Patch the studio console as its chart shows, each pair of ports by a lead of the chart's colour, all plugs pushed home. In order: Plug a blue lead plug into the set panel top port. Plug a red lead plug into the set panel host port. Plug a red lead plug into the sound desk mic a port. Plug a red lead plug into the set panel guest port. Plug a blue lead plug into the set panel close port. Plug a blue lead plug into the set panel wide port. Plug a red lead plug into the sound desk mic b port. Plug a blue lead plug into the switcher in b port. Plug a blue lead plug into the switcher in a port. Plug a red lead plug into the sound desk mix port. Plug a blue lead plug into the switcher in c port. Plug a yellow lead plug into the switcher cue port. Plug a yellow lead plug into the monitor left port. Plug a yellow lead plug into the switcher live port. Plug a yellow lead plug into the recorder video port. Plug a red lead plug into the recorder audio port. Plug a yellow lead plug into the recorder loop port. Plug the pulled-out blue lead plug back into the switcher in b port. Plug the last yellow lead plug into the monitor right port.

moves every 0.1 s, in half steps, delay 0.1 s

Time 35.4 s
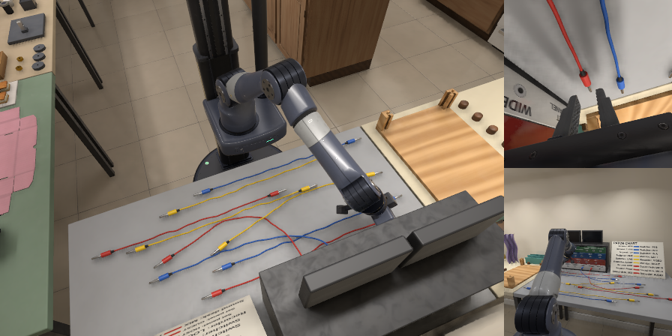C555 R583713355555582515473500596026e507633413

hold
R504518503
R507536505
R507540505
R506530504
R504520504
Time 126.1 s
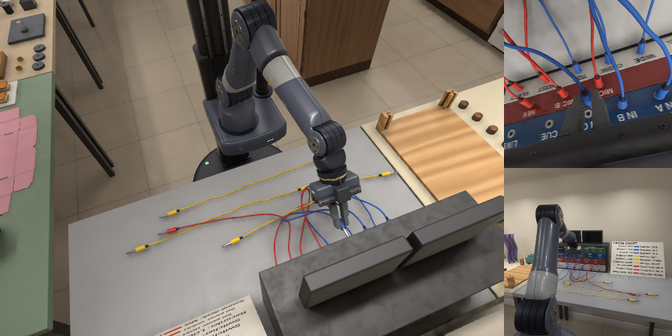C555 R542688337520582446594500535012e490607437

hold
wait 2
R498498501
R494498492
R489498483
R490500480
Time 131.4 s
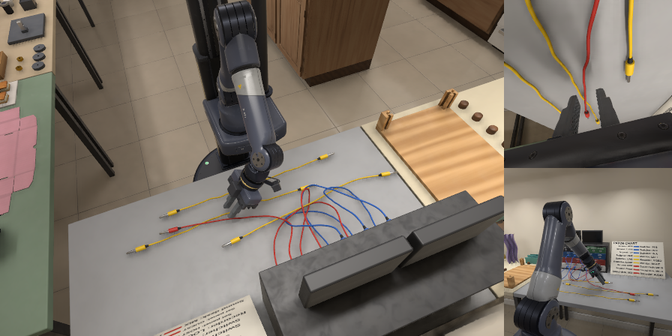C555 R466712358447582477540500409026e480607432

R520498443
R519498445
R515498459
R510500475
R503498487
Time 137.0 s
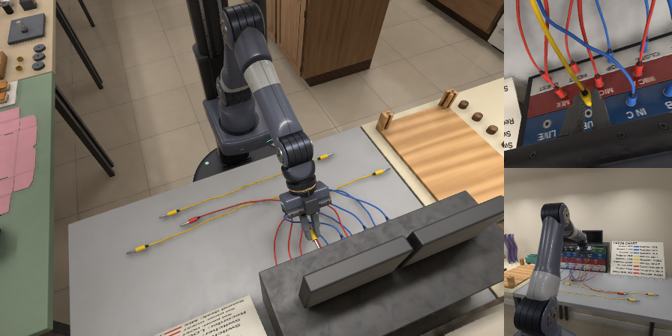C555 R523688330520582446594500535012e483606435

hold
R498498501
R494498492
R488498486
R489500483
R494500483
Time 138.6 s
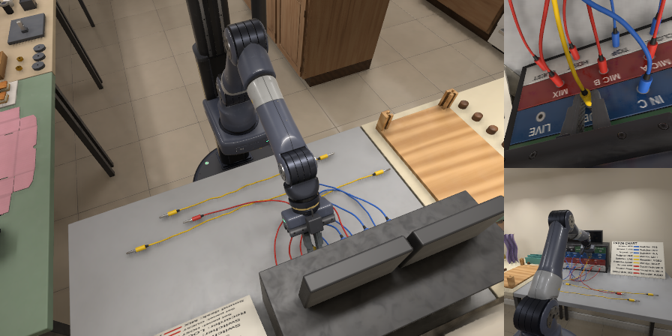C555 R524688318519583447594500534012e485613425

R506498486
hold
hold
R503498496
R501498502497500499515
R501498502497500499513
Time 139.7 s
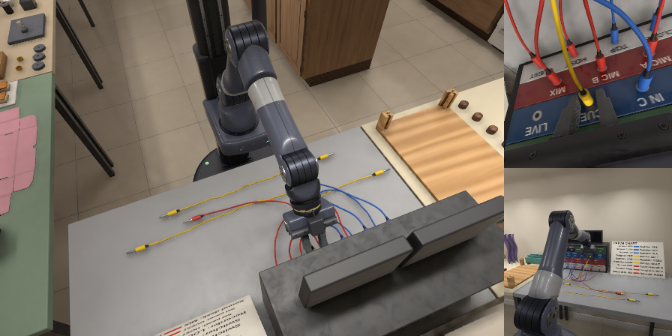C555 R524687318520582446594500535025e485611427

R527460562500476500500
R540474574500468500500
R549488579500464500500
R556498579500464500500
R557508577502464499500
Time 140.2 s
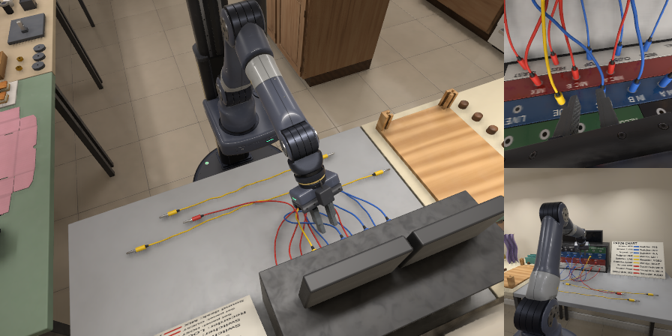C555 R534680337533582453581501559025e483604439

R556514575502464499500
R558518574500464500500
R559520573500462500500
R558524571502462499500
R558526571502464499500
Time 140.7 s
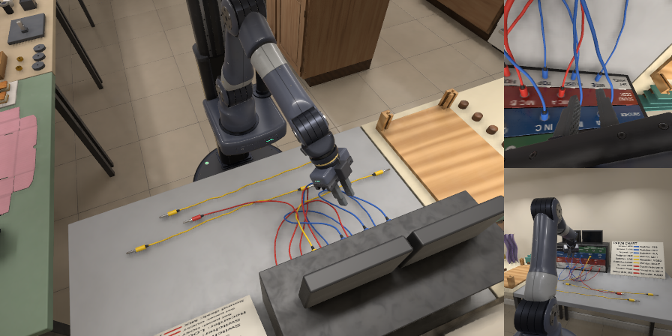C555 R551685357547582468556500583025e485603445

R558528571500464500500
R558530571500462500500
R558534570502462499500
R558534567501464497500
R558536567499464498500
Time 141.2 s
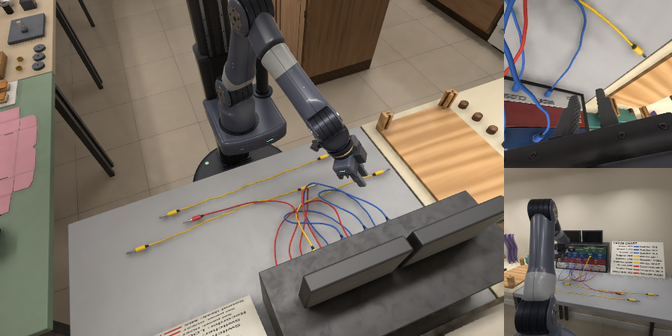C555 R567694376555582486524500597025e491604444

R556540566500462500500
R553544565500462500500
R549544558500464500500
R543544550502464499500
R534544541502466499500
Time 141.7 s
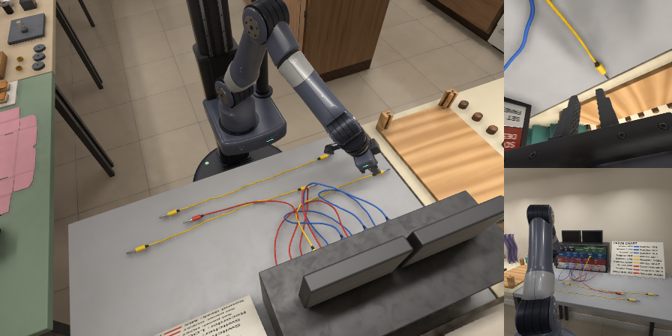C555 R582705394556582506489500599025e501609440

R520534526500474500500
R510522515500482500500
R503508505
hold
hold
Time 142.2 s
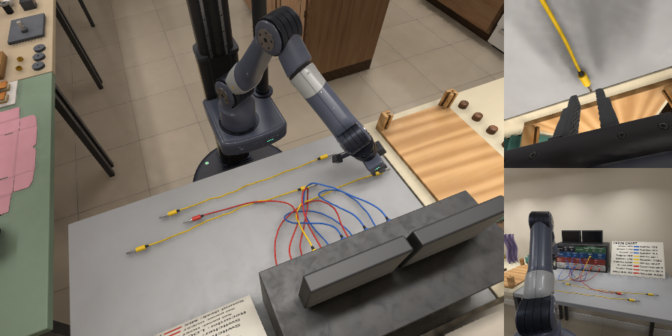C555 R586712399555582516472500596025e505613437

hold
hold
hold
R497498499
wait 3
R503518501500494500500
R507536501500488500500
R508540503
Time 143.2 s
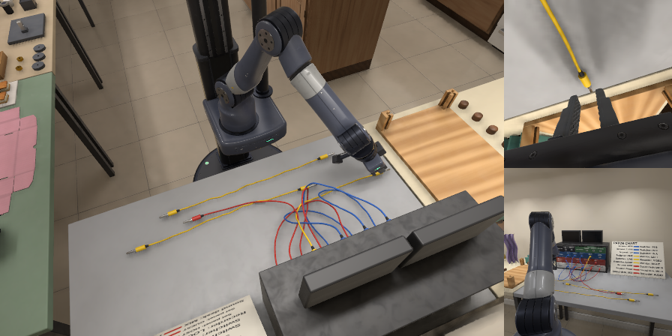C555 R586715399554582518469500595025e508615435

R506532504499496498500
R504520503
R501514502
hold
hold
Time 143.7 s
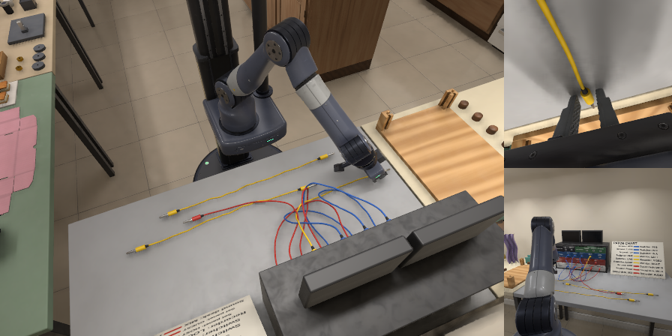C555 R588722399554582519466500594025e510618433

hold
R498498501500500500474
hold
hold
hold
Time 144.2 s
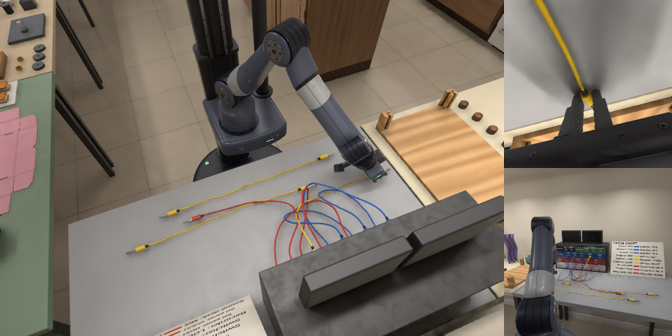C555 R588722399554582519466500594013e510618433

hold
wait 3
R498478496500512500500
R496456493500524500500
R495446489500530500500
R492446484500536500500
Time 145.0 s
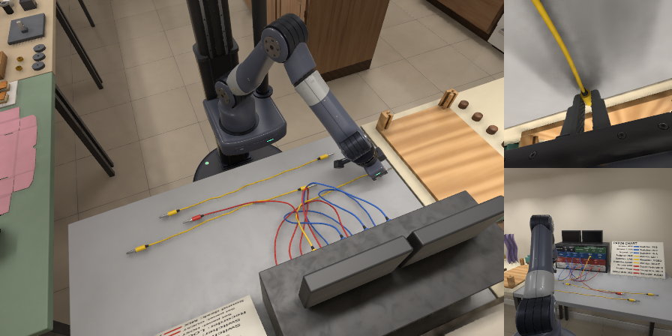C555 R588716398556582513478500597012e507613437

R490446476500536500500
R487442471500538500500
R487444466500538500500
R486446464499538498500
R486446460500538500500
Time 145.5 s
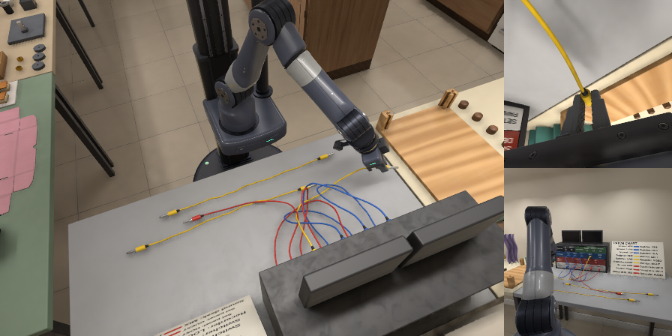C555 R586702390557582493513500599012e499607445

R486450460500536500500
R485450456500538500500
R484452454500538500500
R485454452500538500500
R485456452500538500500
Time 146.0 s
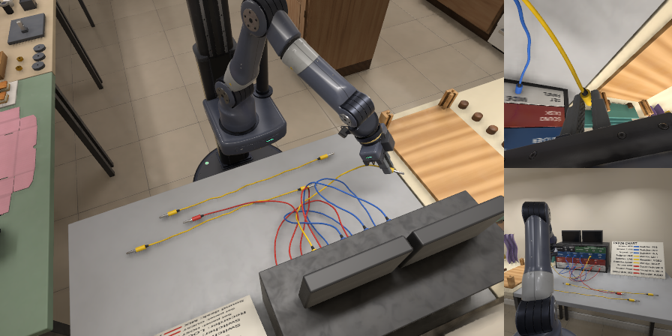C555 R582688378551582474546500589012e496605447

R484458450500536500500
R485460449500538500500
R486464446500538500500
R487468448498538501500
R489474452498538501500
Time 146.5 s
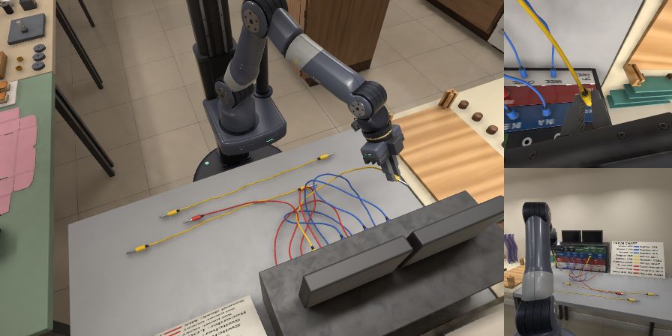C555 R579678364538582458574500567012e498606445

R491478455499536498500
R494484458499536498500
R497490463500534500500
R500496473500526500500
R500498482500516500500
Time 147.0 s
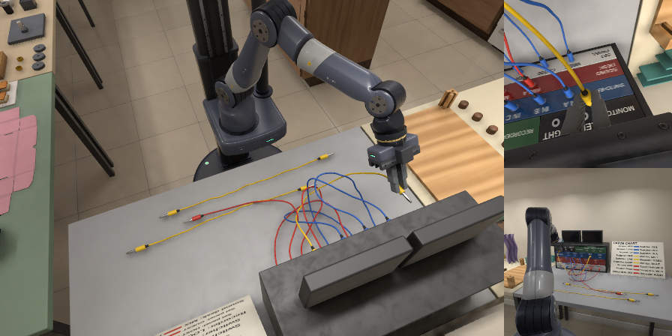C555 R578674352522582448592500539012e504611440

R498500492
hold
hold
hold
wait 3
R492498493497502499500
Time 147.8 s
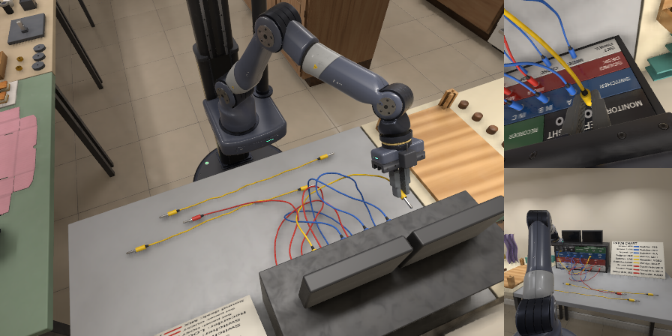C555 R578674351520582447594500535012e505612440

R487498484
R487498479497500499500
R492498479
R496496484
R499498485
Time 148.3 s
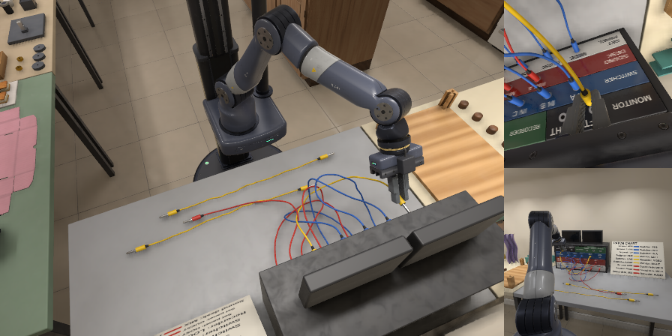C555 R576674346520581445594500534012e505613437

R503498483
R505498479
R507498479
R506496477
R506496477
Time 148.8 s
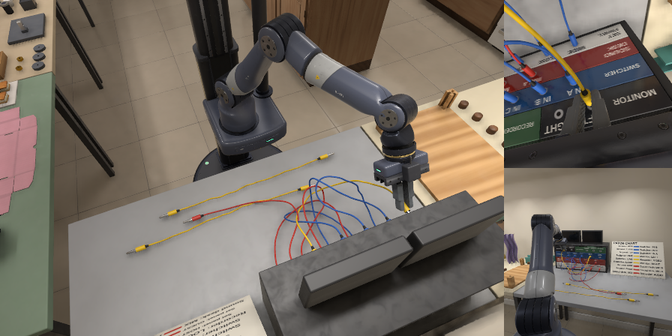C555 R578674341519582446594501534012e508616433

R507498474
R508498476
R506498481496500497500
R504498485
hold
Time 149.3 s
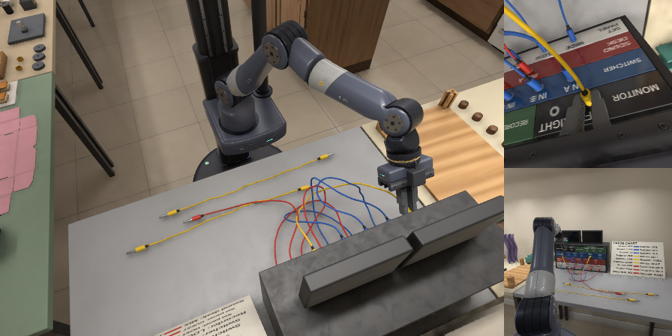C555 R579674338519582446594501534012e509619431

hold
R501498493
R499498498496500497514
R498498501
hold
hold
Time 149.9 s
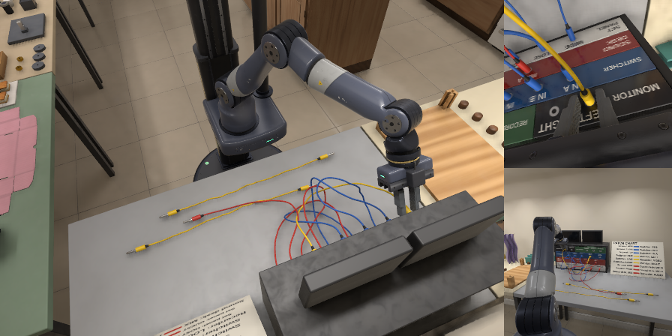C555 R579674338520581445594500534026e509618431

R493494504
R476476514499504498500
R454458523500510500500
R428458530500518500500
R410474530500524500500
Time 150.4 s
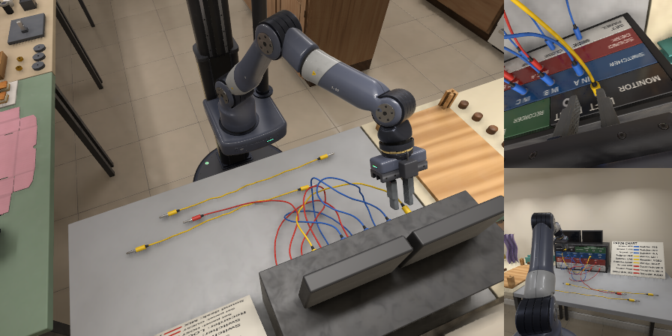C555 R570668342516581444596500527026e503611437

R398490529500526500500
R395502528500526500500
R394508525501528502500
R393512523501528502500
R395518522500528500500
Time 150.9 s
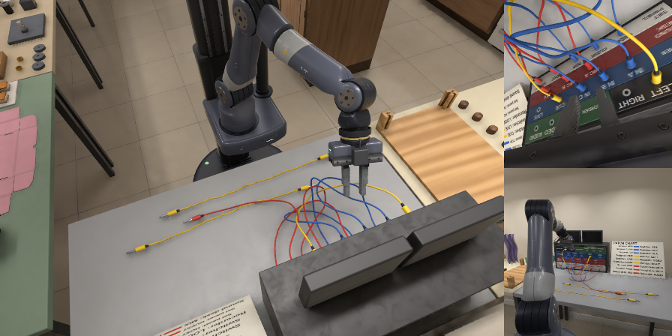C555 R542668348501581441600500503026e489602448

R395520522502528499500
R396522521503526501500
R395524519501526502500
R397526518500528500500
R397528518500528500500
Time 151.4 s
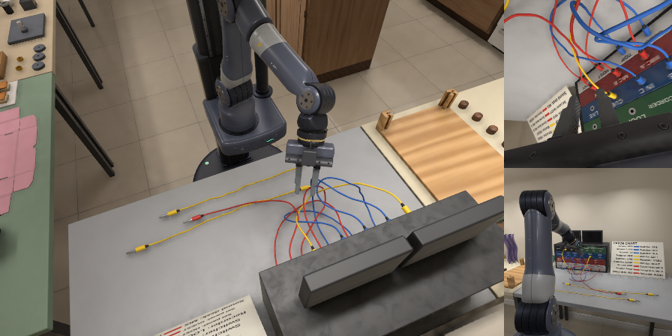C555 R513675354487581443597500477026e479599456

R399530517501526502500
R399530517501526502500
R399532517500528500500
R399532517500528500500
R400532519500526500500
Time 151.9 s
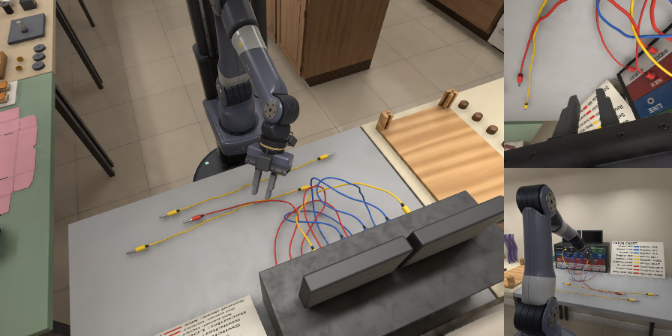C555 R486684358473581449588500453026e474597459

R399534517501526502500
R399536517501528502500
R399536517500528500500
R399536517500528500500
R403538516500526500500
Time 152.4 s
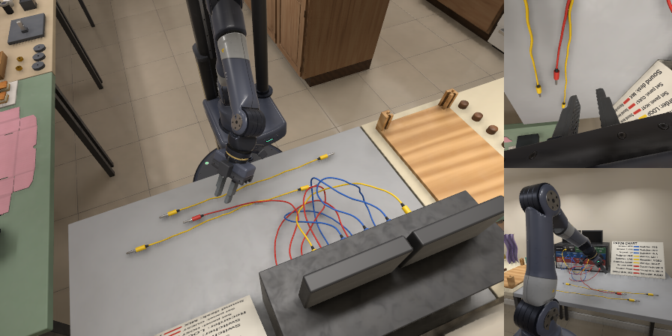C555 R458693362461582457574500432026e471598457

R403540516500526500500
R400540515501528502500
R406540514501526502500
R409542515500526500500
R415542514500526500500
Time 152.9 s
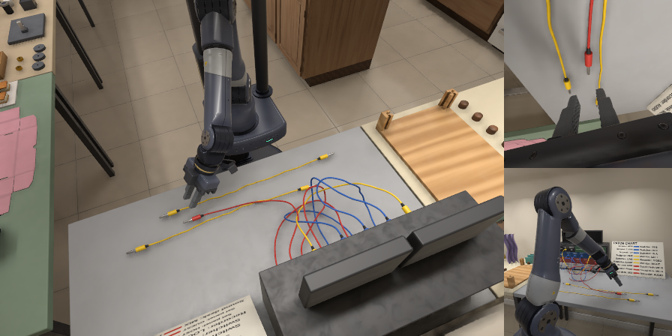C555 R432705366452582469555500416026e465600448

R429540511500526500500
R454530507500520500500
R473518505501512502500
R487508502501506502500
hold
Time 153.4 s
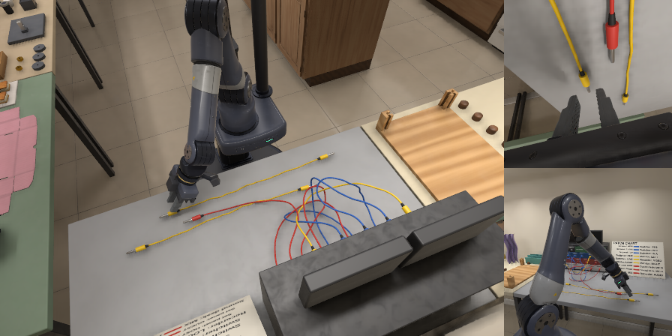C555 R420712368448582477541500409026e461603440

hold
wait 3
R503500501
hold
R501500502
hold
